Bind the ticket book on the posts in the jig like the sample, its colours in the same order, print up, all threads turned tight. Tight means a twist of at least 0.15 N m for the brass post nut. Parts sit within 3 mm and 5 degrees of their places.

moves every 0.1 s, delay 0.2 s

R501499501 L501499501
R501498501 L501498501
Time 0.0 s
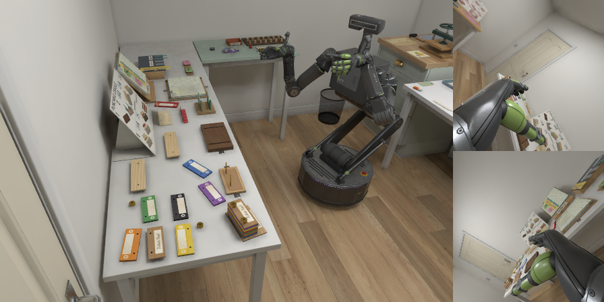C537 R572672723489485402401498512097t515488623i521606624m504606625r487607622l472604602e622754776 L623640616400490502502500600096t515512623i521394624m504394625r487393622l472396602e699706605

R501494501e500495500 L501494501e500495500
R501489501e501490500 L501489501e501490500
R501484501e501485500 L501484501e501485500
R501480501e500481500 L501480501e500482500
R501476500e498478500 L501476500e499478500
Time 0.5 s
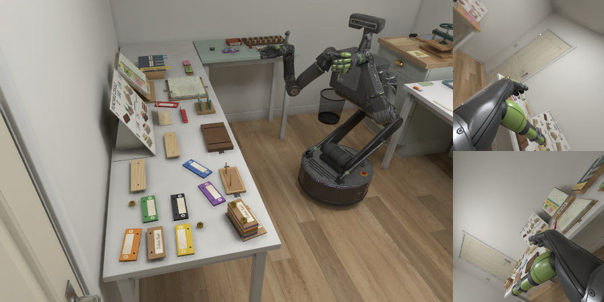C537 R572669723489485402401498512097t515488623i521606624m504606625r487607622l472604602e622750776 L623637616400490502502500600096t515512623i521394624m504394625r487393622l472396602e699702605

R501472500e495475500 L501472500e498475501
R501475501e497477500 L501475501e498478500
R501478501e500480500 L502478501e500480500
R501480501e501481500 L501480501e501481500
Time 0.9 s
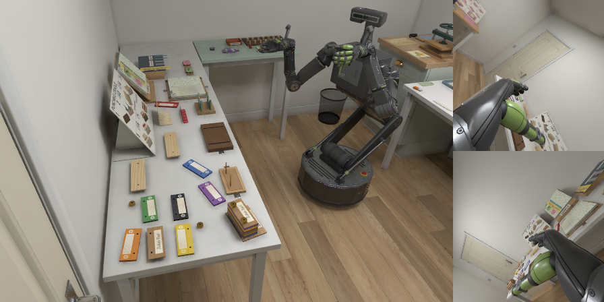C537 R572660723489485402401498512097t515488623i521606624m504606625r487607622l472604602e621742776 L623628616400490502502500600096t515512623i521394624m504394625r487393622l472396602e698694605

R501479501e500480500 L501478501e500480500
R501480501e501481500 L501479501e500480500
R501479501e500480500 L501479501e500480500
R501479500e500480500 L501479501e500481500
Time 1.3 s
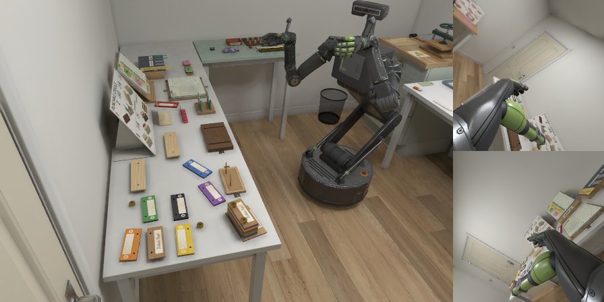C537 R573651723489485402401498512097t515488623i521606624m504606625r487607622l472604602e621733776 L623619616400490502502500600096t515512623i521394624m504394625r487393622l472396602e698685605

R501480500e501481500 L501480501e500481500
R501479501e501480500 L501479501e500481500
R501477501e500479499 L502477500e500479500
R501478501e501479500 L502478501e501480500
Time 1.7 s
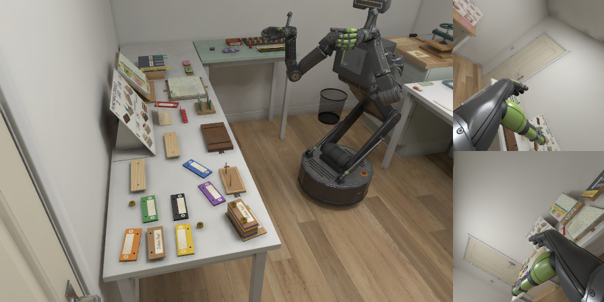C537 R572642723489485402401498512097t515488623i521606624m504606625r487607622l472604602e621724776 L623610616400490502502500600096t515512623i521394624m504394625r487393622l472396602e698676605

R501478501e500479500 L501478501e500479500
R501479501e500480500 L501479501e500480500
R501479501e500480500 L501478501e500480500
R501480501e501481500 L501480501e501481500
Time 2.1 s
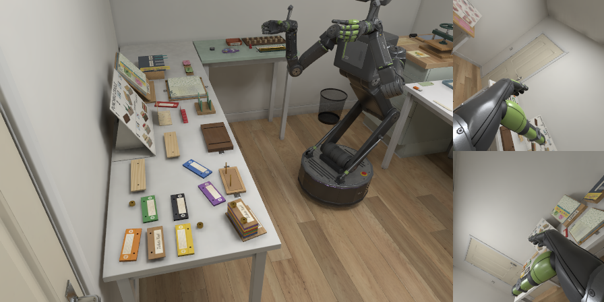C537 R572633723489485402401498512097t515488623i521606624m504606625r487607622l472604602e621715776 L623601616400490502502500600096t515512623i521394624m504394625r487393622l472396602e698667605

R501478501e501480500 L501479501e500480500
R501478501e500479499 L501478501e500479500
R501478500e500479499 L502477501e500479500
R501478500e500480500 L502478501e500480500
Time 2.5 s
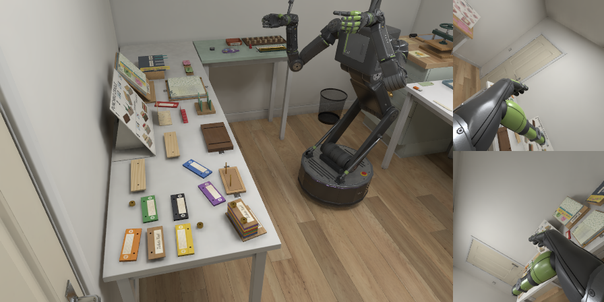C537 R572624723489485402401498512097t515488623i521606624m504606625r487607622l472604602e621706776 L623592616400491502502500600096t515512623i521394624m504394625r487393622l472396602e698658605

R501480501e502481500 L501480501e501481500
R501485501e505485500 L501485501e503485499
R501489501e505490500 L501489501e502490500
Le502495499
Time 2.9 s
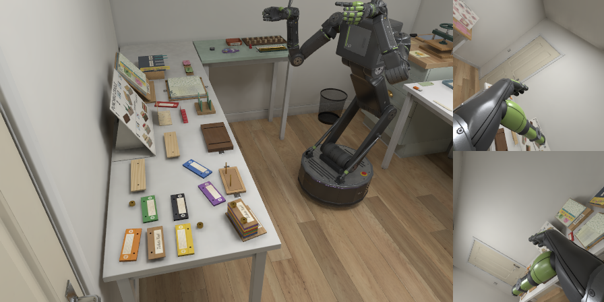C537 R572615723489485402401498512097t515488623i521606624m504606625r487607622l472604602e622696776 L623582616400490502502500600096t515512623i521394624m504394625r487393622l472396602e699647605

hold
hold
hold
hold
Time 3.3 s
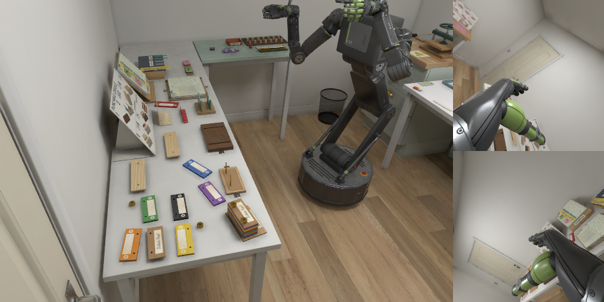C537 R572613723489485402401498512097t515488623i521606624m504606625r487607622l472604602e623695776 L623581616400491502502501600096t515512623i521394624m504394625r487393622l472396602e699646605

hold
R502498500
R504496499498498499500e500500502
R507494498494495498500e501500505
R510492496491492497500e501501507
R513490494488489495500e501501509
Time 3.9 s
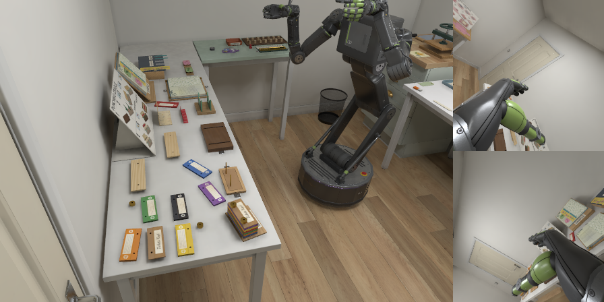C537 R573612723490484402401499511097t515488623i521606624m504606625r487607622l472604602e622694776 L623581616400490502502500600096t515512623i521394624m504394625r487393622l472396602e699646605

R516488494485486493500e501500512
R519487495483483490500e502500515
R521486496480479486500e502500517
R522485497478476482500e502499519
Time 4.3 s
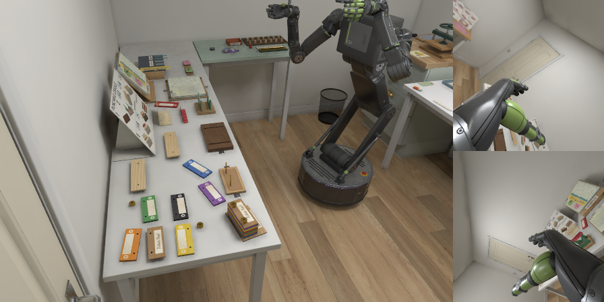C537 R578608720503467406400506495097t515488623i521606624m504606625r487607622l472604602e623695780 L623581616400490502502500600096t515512623i521394624m504394625r487393622l472396602e699646605

R520486501477473478500e503499521
R517487504476470474500e504498522
R512488508475468469500e504497524
R506490511474467464500e504496525
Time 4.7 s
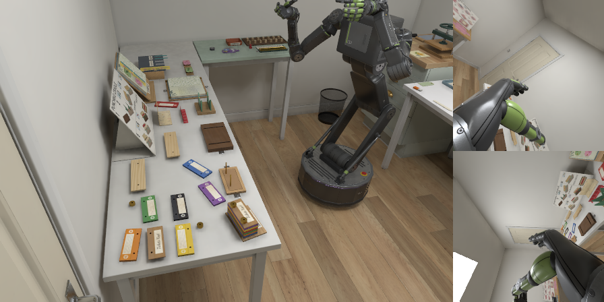C537 R587601719519436426413523457097t515488623i521606624m504606625r487607622l472604602e624695788 L623581616400490502502500600096t515512623i521394624m504394625r487393622l472396602e699646605

R499494514474465459500e505495526
R489500515473465455500e505494526
R480506515473466452500e505493526
R472513515473467450500e505492524
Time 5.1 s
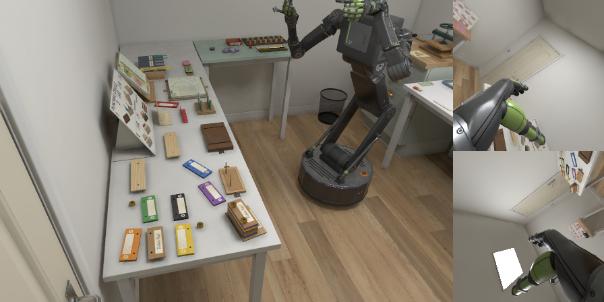C537 R588596726497404471470529409097t515488623i521606624m504606625r487607622l472604602e627692802 L623581616400490502502500600096t515512623i521394624m504394625r487393622l472396602e699646605

R466522514472469448500e506491523
R461532512471472446500e506490522
R460542511471476446500e506489522
R462550512471481446500e505488522 L502499500
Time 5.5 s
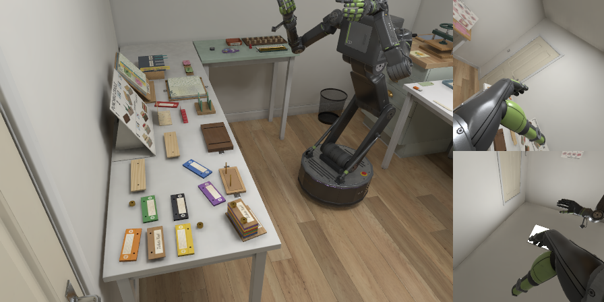C537 R572605733435424494524487404097t515488623i521606624m504606625r487607622l472604602e630688813 L623581616400490502502500600096t515512623i521394624m504394625r487393622l472396602e699646605

R467556512472486448500e505487521
R472560513472491451500e504486519
R477561514474497454500e503486517
R483562515476501457500e503486515
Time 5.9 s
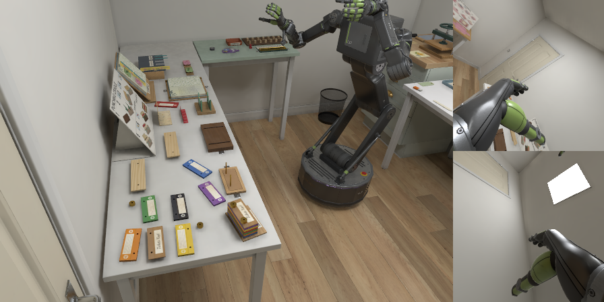C537 R556627738402481494517435426097t515488623i521606624m504606625r487607622l472604602e632684820 L623581616400491502502500600096t515512623i521394624m504394625r487393622l472396602e699646605

R490559517478504462500e503486513
R495555517481507466500e502488512
R499549517484509470500e501489509
R502540516487509475500e501490507
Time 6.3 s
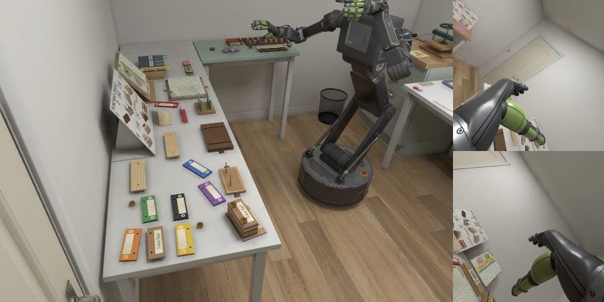C537 R549656745409540489469416456097t515488623i521606624m504606625r487607622l472604602e634678827 L623581616400490502502500600096t515512623i521394624m504394625r487393622l472396602e699646605

R504532514490508481500e501492506
R505526512493507486500e501495504
R504516509496506490500e499496502
R503508505498503494500e499498500
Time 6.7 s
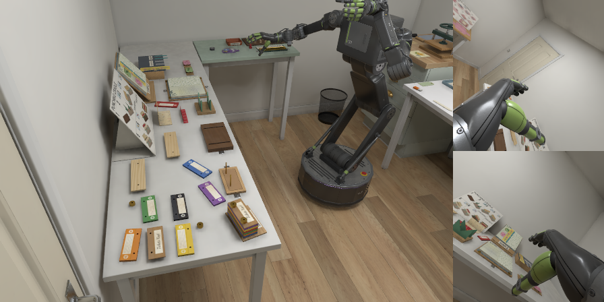C537 R550676752428568488434427480097t515488623i521606624m504606625r487607622l472604602e635674831 L623581616400490502502501600096t515512623i521394624m504394625r487393622l472396602e699646605

R502502501499501498500e499500500
R501499500
hold
hold
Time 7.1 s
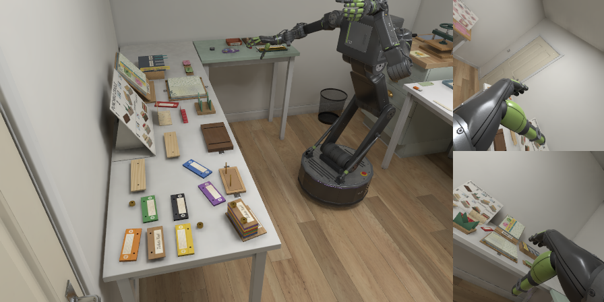C537 R551682754435575488426433487097t515488623i521606624m504606625r487607622l472604602e635673832 L623581616400490502502500600096t515512623i521394624m504394625r487393622l472396602e699646605

hold
hold
R502497500
hold
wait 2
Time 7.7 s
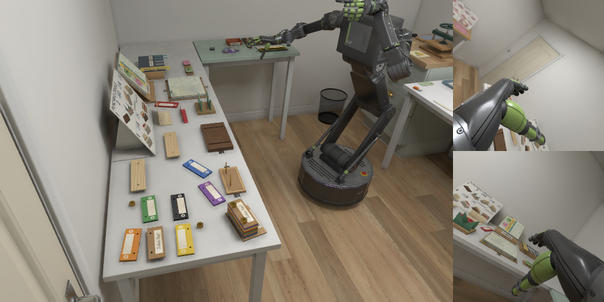C537 R551681754434574488427433487097t515488623i521606624m504606625r487607622l472604602e635673832 L623581616400490502502500600096t515512623i521394624m504394625r487393622l472396602e699646605

B501501500
B503504498
B506507496
B510511494
B513515493
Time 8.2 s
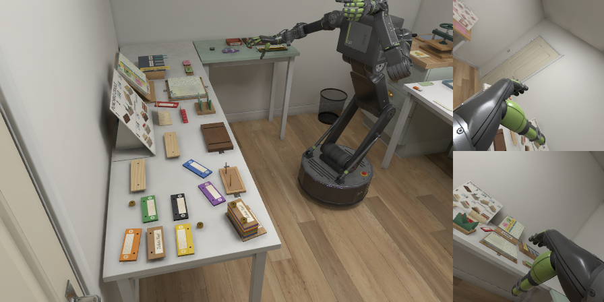C537 R551681754434574488427433487097t515488623i521606624m504606625r487607622l472604602e635673831 L622580616400490502502501600096t515512623i521394624m504394625r487393622l472396602e699646604

B516519491
B519522490
B522526488
B525529486
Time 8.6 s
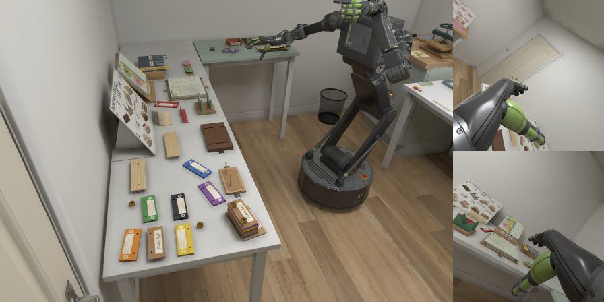C537 R550681749434574490426433489097t515488623i521606624m504606625r487607622l472604602e635673825 L618581610401491504504501600096t515512623i521394624m504394625r487393622l472396602e694646597

B528532485
B530535484
B533538482
B535540480
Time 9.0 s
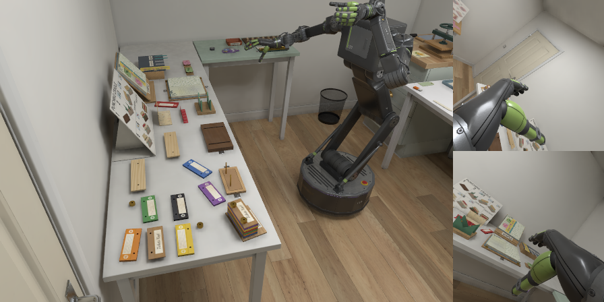C537 R546681739434574493426433492097t515488623i521606624m504606625r487607622l472604602e635673808 L608581596401490509508501600096t515512623i521394624m504394625r487393622l472396602e682646577

B537542479
B540545478
B542547477
B543549477
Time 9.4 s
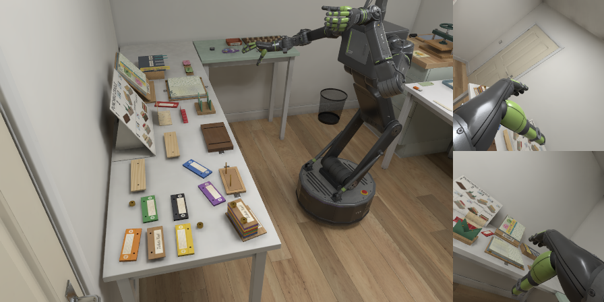C537 R542681727433574496426433496097t515488623i521606624m504606625r487607622l472604602e635673794 L596581582401491514514500599096t515512623i521394624m504394625r487393622l472396602e671646561

B544551476
B546552475
B548553474
B549554473
